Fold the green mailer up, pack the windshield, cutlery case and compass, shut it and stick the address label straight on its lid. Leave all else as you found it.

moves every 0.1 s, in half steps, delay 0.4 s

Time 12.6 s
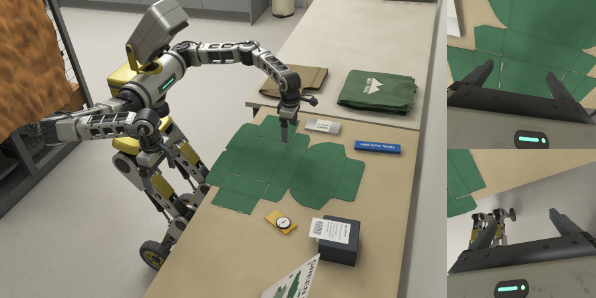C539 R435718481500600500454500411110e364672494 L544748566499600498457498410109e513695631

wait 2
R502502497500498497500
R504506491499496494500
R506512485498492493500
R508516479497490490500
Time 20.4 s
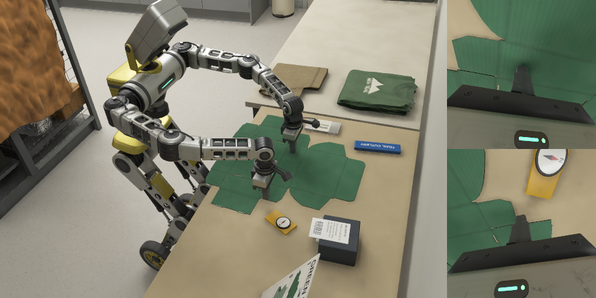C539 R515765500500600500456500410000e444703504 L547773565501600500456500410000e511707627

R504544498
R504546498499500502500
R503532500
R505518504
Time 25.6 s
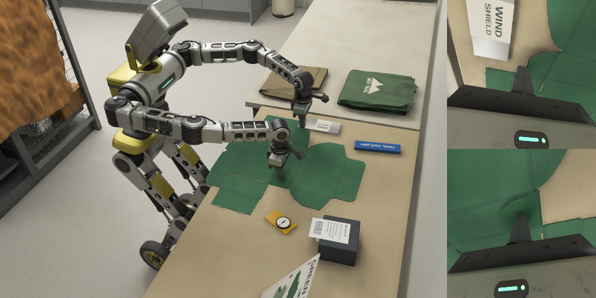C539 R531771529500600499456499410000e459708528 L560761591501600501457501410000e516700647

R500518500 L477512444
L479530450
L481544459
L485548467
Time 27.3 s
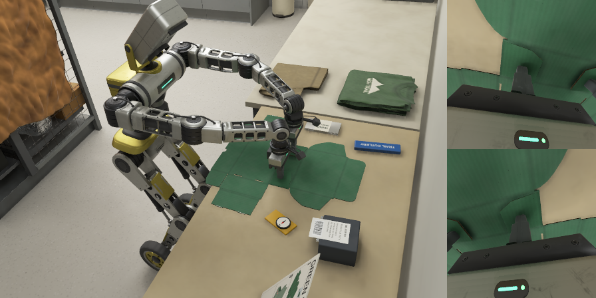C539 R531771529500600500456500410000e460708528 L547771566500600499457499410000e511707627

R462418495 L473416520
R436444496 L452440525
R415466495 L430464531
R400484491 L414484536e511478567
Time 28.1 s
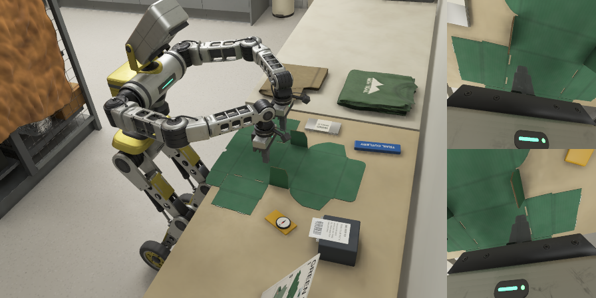C539 R512749527500600499456499410000e444694505 L533748574500600499457500410000e516694644

R390504492 L405516539
R393510491 L411532537
R405534495e420510471 L432560529
R424562499 L457584518
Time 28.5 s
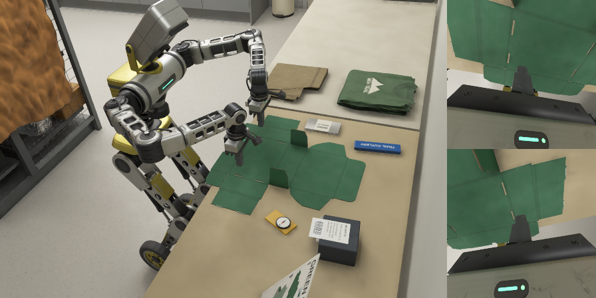C539 R488748525500600499456500410000e425694491 L512748583501600499457500410000e516692655

R452572502 L480586510e502536497
R479568502 L492570504
R493544500 L497548500
R498518499 L500532500
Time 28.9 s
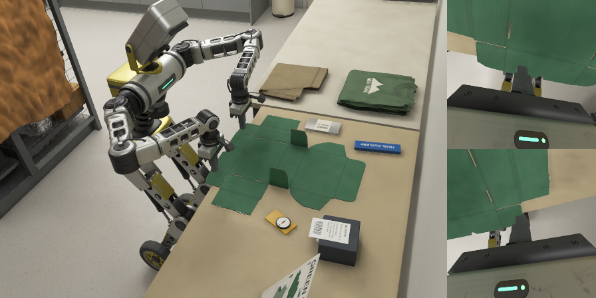C539 R468755524500600499456500410000e408697484 L497760589500600500457500410000e517697658

L500522500
L500518500
L500514500
L500516500
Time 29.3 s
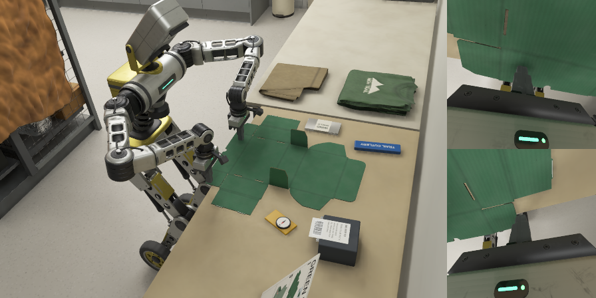C539 R465765524499600500456500410000e406701484 L496771590500600500457500410000e517702658

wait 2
R501524498
R501546496
R499546494
R501530498
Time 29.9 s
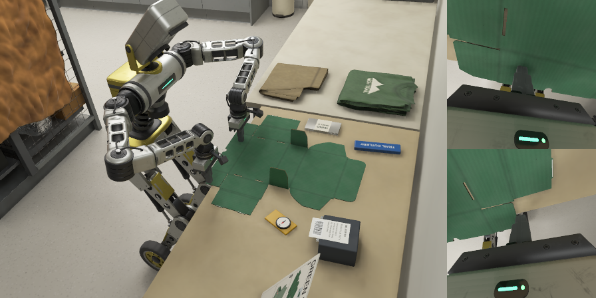C539 R465765524500600500456500410000e406701484 L496773590500600499457500410000e517703657

R504516505
R507506510
R509504514
R508502516
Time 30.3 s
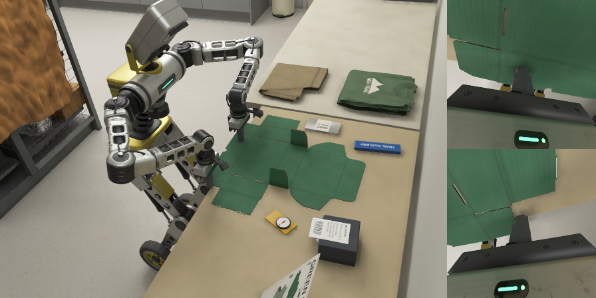C539 R465773524499600500456500410000e407704484 L496773590500600500457500410000e517703657

R506492512
R506478512
R507466515
R510462520
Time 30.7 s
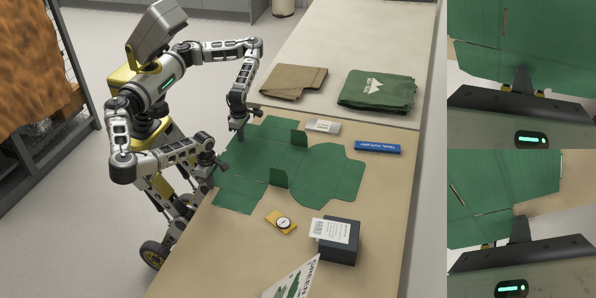C539 R466773525499600499456499410000e408705484 L496773590500600500457500410000e517703657

R513458527
R518458533
R521462543e532478511
R523468549
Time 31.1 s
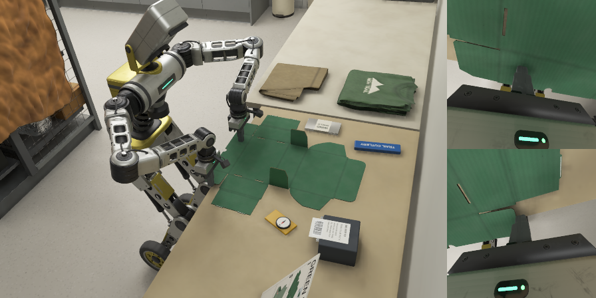C539 R466768526499600498456498410000e410702485 L496773590500600500457500410000e517703657

R529480556
R530492557
R527500554
R527512552
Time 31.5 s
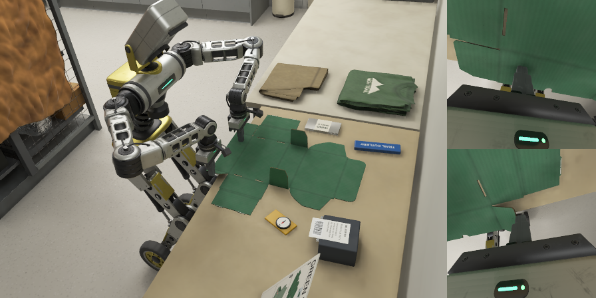C539 R468760530499600498456498410000e414699486 L496773590500600500457500410000e517703657

R525528548
R521542540
R516546532
R514542525
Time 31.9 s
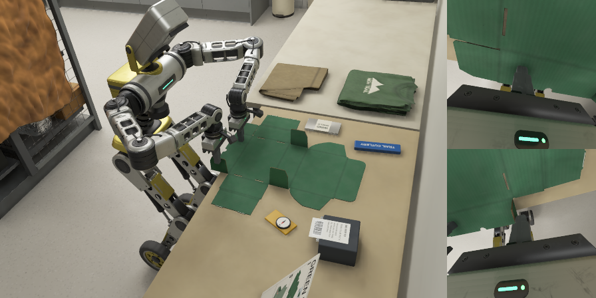C539 R474757542499600499456499410000e425697491 L496773590500600500457500410000e517703657

R511536515
R507532508
R503528502
R500522500 L500510500
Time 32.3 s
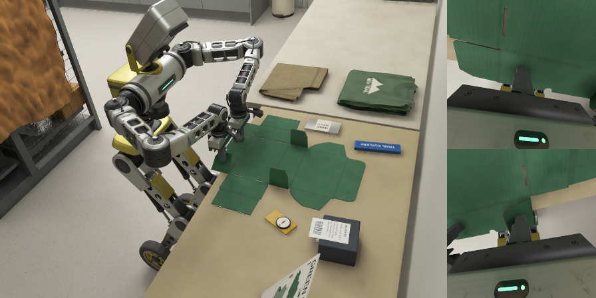C539 R479766552499600500456499410000e435702497 L496773590500600500457500410000e517703657

R500518500 L506490509
L512468524
L530466557
L544480586e484480600
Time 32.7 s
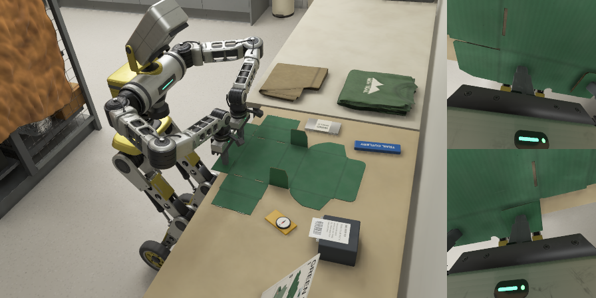C539 R480771554500600500456500410000e436705498 L496773590500600500457500410000e517703657

L550494601
L550502598
L540520581
L529532556
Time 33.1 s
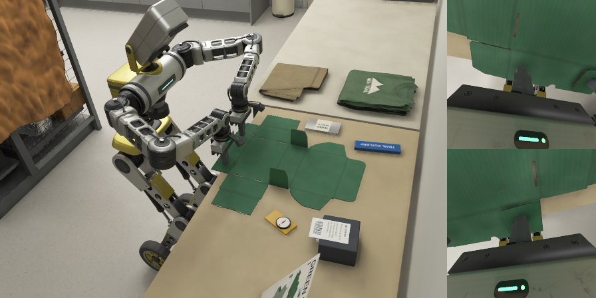C539 R480771554500600500456500410000e436705498 L501767598500600499457500410000e515700671

L514534528
L504528508
L499516494
L497506488
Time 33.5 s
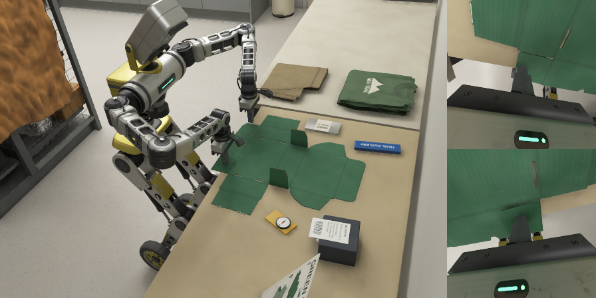C539 R480771554500600500456500410000e436704498 L510769618500600499457499410000e509701690

L496506482
L494504481
L494494481
L493480480
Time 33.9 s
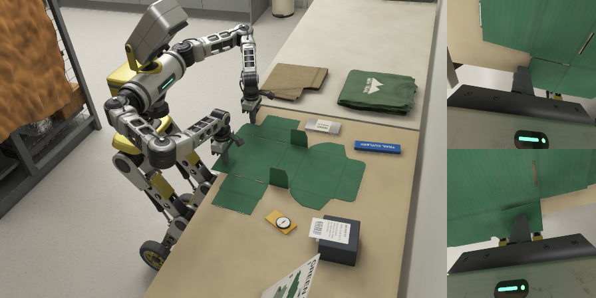C539 R480771554500600500456500410000e436704498 L511773620500600500457500410000e509703690

L491466479
L490460476
L487458471
L483458463
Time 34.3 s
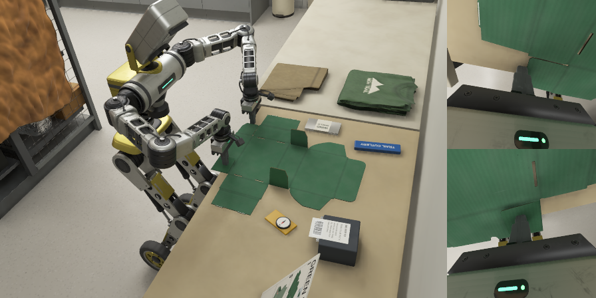C539 R480771553500600499456499410000e436704498 L510772619501600502457502410000e509702688

L480464453
L474470447e515478459
L472482440
L474492441
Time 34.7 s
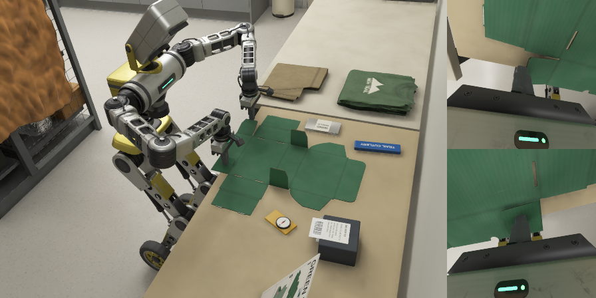C539 R480771553500600499456499410000e436704498 L509763616501600502457502410000e510698686

L477498444
L476512445
L478528452
L482542460
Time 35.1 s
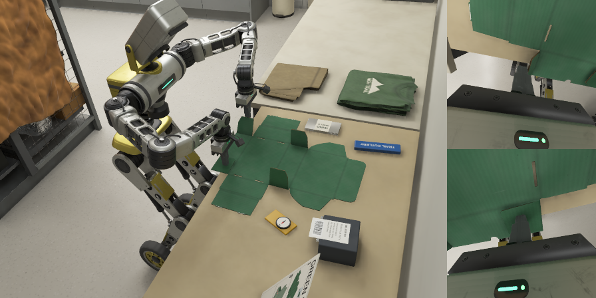C539 R480771553500600499456499410000e436704498 L505758607500600500457500410000e513695678

L486546468
L490542473
L493536482
L497532490
